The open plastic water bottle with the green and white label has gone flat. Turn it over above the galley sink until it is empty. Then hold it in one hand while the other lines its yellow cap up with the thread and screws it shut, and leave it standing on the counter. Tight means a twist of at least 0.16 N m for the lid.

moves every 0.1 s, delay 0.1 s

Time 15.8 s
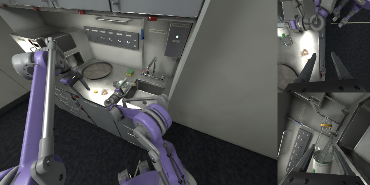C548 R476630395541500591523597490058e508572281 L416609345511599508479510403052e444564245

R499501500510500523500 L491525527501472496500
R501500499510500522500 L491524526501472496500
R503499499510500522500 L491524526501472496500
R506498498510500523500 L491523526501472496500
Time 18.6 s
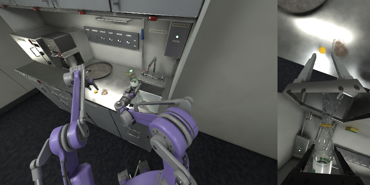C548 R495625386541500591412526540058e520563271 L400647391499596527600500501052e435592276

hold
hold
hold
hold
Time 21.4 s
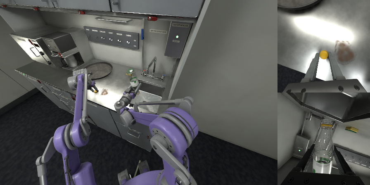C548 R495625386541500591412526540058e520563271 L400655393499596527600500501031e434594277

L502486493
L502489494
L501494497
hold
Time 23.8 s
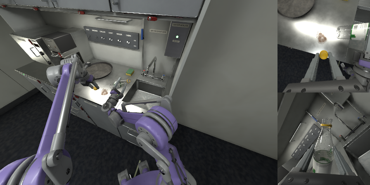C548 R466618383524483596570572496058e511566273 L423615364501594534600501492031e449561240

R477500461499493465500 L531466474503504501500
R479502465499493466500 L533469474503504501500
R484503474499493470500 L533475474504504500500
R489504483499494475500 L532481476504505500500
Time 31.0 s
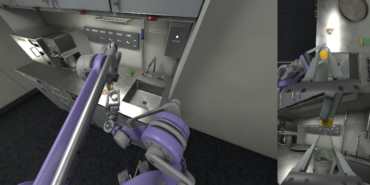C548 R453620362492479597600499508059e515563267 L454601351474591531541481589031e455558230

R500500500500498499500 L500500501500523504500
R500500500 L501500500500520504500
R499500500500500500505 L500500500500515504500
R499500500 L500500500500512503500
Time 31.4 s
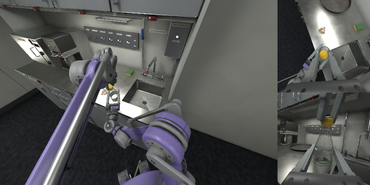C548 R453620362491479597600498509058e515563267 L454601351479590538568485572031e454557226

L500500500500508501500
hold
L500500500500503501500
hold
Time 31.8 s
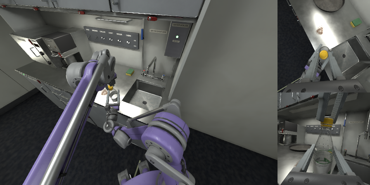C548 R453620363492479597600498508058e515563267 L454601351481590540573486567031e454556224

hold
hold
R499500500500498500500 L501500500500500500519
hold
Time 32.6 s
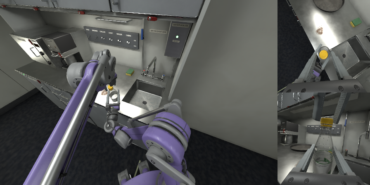C548 R453620363490479597599498510058e516563267 L454601351481590540573486566050e454556224

L500495499500500500530
L501487495
L502480490
L502476485
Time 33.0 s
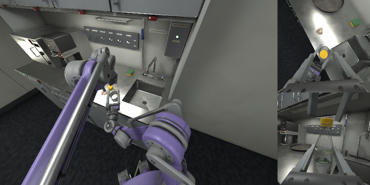C548 R453620363490479597599498510058e516563267 L455597350481590540573486566080e454556223

R498498503499500500500 L502475483
R495497508498500500500 L502476482
R492496513496500500500 L502480482
R489496516495500500500 L501485484
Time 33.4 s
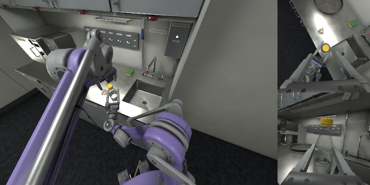C548 R452619365490481598600499510058e516562266 L455587342481590540573486566080e453556219

R488497519495500500500 L501491490
R486499523494500500500 L500497496
R485502525493499500500
R484505525491499499500
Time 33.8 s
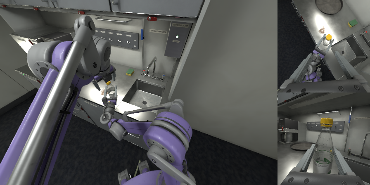C548 R446618374490490599600500510058e516563268 L456584339481590540573486566080e453555217

R485508522492500499500 L500500500
R488511517495500500500
R492513513
R496514508499500500500
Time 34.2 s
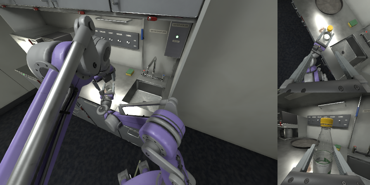C548 R440622383490499599599500510058e512566272 L456584339481590540573486566080e453555217

R498513503
R499510501
R500507500
hold
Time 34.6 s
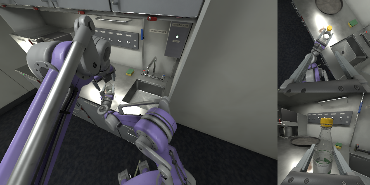C548 R439627385490500599599500510058e509568274 L456584339481590540573486566080e453555217

hold
hold
R500501500500500500522
hold
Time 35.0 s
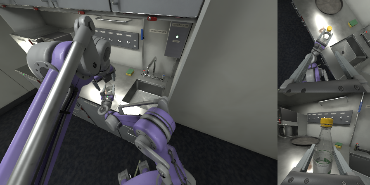C548 R439628385490500599599500510058e509568274 L456584339481590540573486566080e453555217

hold
hold
hold
hold
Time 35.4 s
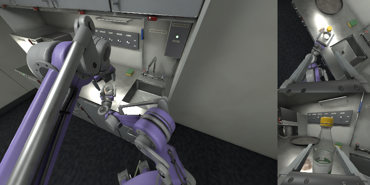C548 R439628384490500599599500510080e509568274 L456584339481590540573486566080e453555217

R500499496
R501499490
R502500482
R502500477
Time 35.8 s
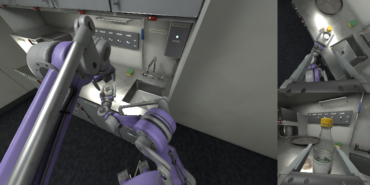C548 R440628381490500599599500510080e510567272 L456584339481590540573486566080e453555217

R503499473
R503498469
R504497468
R503496471
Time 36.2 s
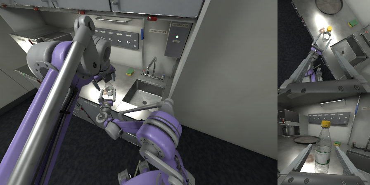C548 R441627369490500599599500510080e513563267 L456584339481590540573486566080e453555217

R503495476
R502495481
R501496488
hold
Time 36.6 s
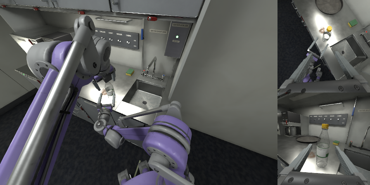C548 R442625359490500599599500510080e516561263 L456584339481590540573486566080e453555217

hold
hold
R500500500
hold
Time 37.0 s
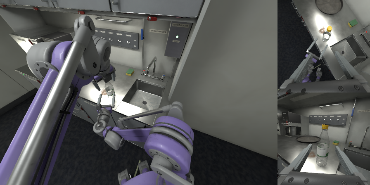C548 R442625358490500599599500510080e516561263 L456584339481590540573486566080e453555217

hold
hold
hold
hold
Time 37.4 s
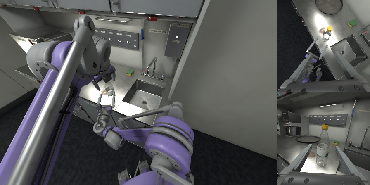C548 R442625358490500599599500510080e516561263 L456584339481590540573486566080e453555217

hold
hold
hold
hold
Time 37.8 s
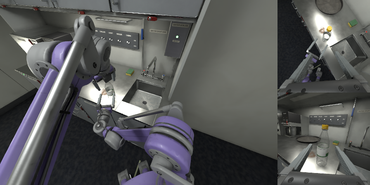C548 R442625358490500599599500510080e516561263 L456584339481590540573486566080e453555217

hold
hold
hold
hold
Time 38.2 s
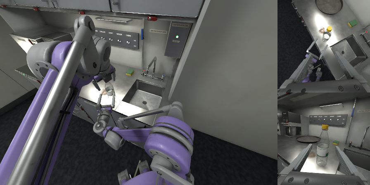C548 R442625358490500599599500510080e516561263 L456584339481590540573486566080e453555217

done
